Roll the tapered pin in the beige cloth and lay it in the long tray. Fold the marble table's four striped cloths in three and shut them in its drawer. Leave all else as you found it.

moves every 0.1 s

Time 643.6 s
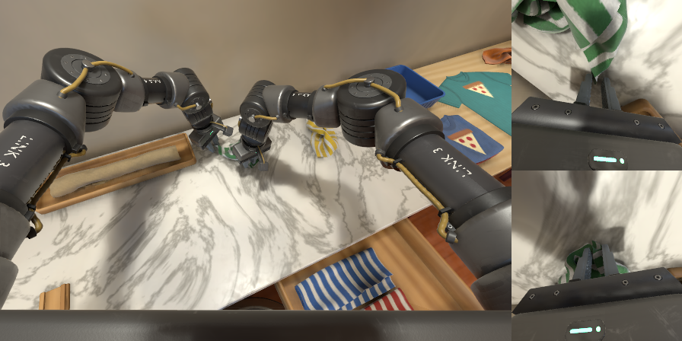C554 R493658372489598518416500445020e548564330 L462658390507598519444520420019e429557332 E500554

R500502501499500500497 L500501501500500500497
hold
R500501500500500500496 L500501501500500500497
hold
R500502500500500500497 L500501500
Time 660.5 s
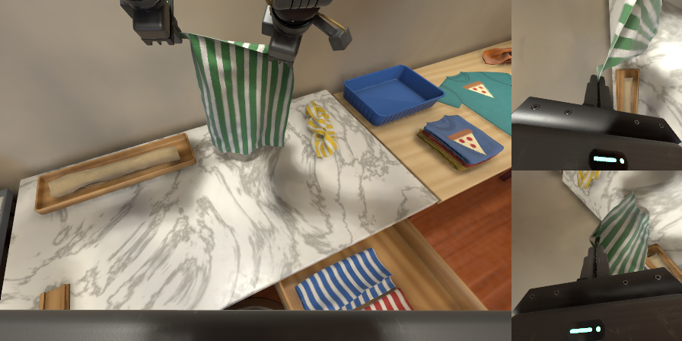C554 R514565374500579561474559424003e568490313 L460556374500579562500562421002e407488305 E500554

hold
hold
hold
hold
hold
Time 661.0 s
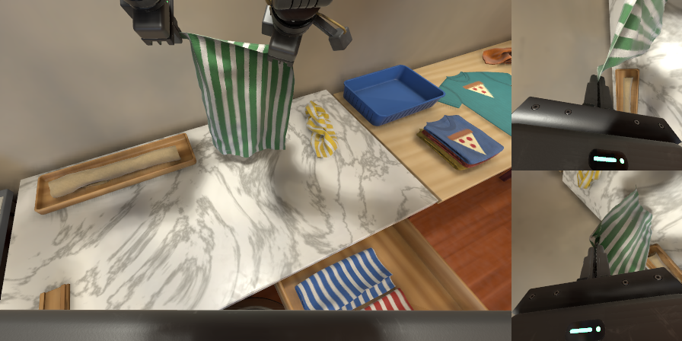C554 R514565374499579561474559424003e568490313 L460556374500579562500562421002e407488305 E500554

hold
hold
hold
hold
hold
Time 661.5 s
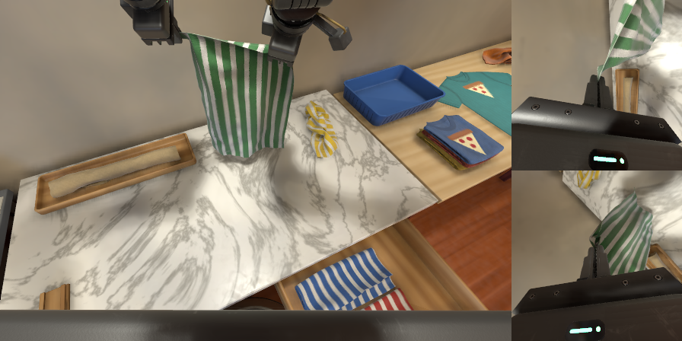C554 R514565374500579561474559424003e568490313 L460556374500579562500562421002e407488305 E500554

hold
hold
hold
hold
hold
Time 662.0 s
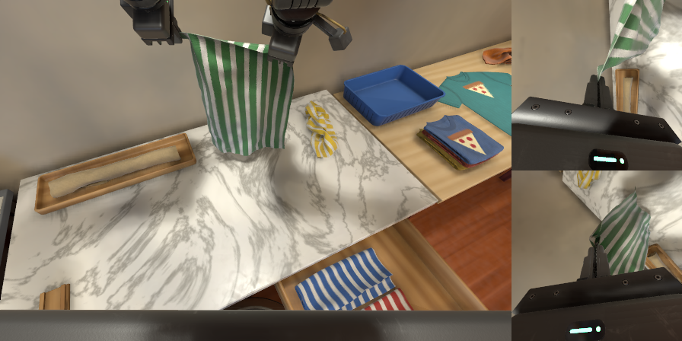C554 R514565374500579561474559424003e568490313 L460556374500579562500562421002e407488305 E500554

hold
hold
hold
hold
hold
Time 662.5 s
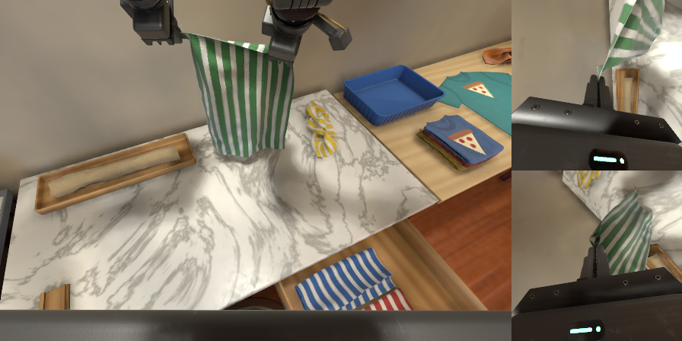C554 R514565374500579561474559424003e568490313 L460556374500579562500562421002e407488305 E500554

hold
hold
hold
R500506498 L500506498499500500500
R500512496499500499500 L500512496498500500500
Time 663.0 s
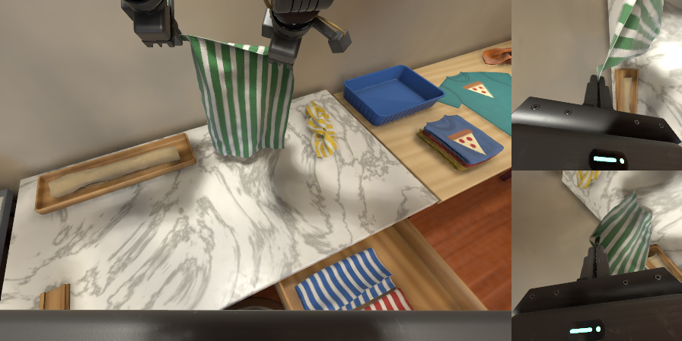C554 R514566373500579561474559424003e568491313 L460558373500579561500561421002e407489305 E500554

R500517496498500499500 L500517496498500500500
R500518496497500500500 L500519496497500500500e502505505
R500518494497500500500 L500520494497500500500
R501518491497500500500e498505503 L501519491497500501500
R500518487497500500500 L501519487496500500500
